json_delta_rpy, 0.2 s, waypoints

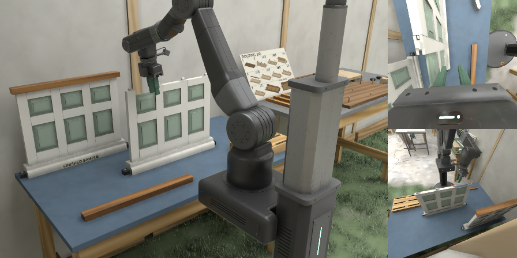R 645 -30 379, 1 -17 -99, -100 -2 -1, 28. Base. Camera -674 817 821, 73 -58 -37, -63 -78 0

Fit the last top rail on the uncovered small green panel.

{"arm": {"position": {"x": -28.2, "y": -30.1, "z": -25.6}, "rotation": {"roll": 1.0, "pitch": 0.4, "yaw": 2.1}, "grip": 0.30}, "base": {"forward": 0.1, "left": -0.1, "turn_left": 0.0}}
